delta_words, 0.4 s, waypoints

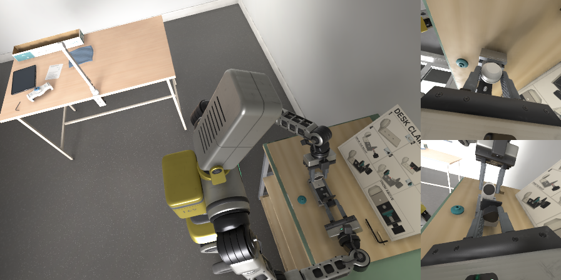R 358 1033 287, -12 23 97, 87 -45 21, 31. L 331 1029 402, 10 91 -41, 97 0 24, 44. Base. Camera 1106, -10 86 51, 99 11 0

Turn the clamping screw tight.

R right 1 up 1 away 1 tipnear 14 tipleft 54 close 31 L right 0 tipaway 0 close 10 B500500500
